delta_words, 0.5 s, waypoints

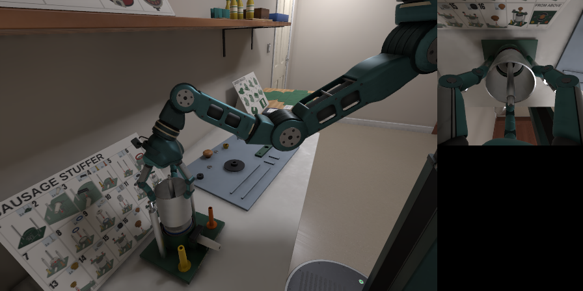R -143 363 443, 1 100 0, 84 -1 54, 84, tips 0 -51 152, 44 25 152, -43 25 152. Base. Camera 1414, -2 47 88, 100 5 0

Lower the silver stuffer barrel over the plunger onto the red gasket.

R right 1 down 26 near 1 close 15t500528493i464478487m537483488 B500500500
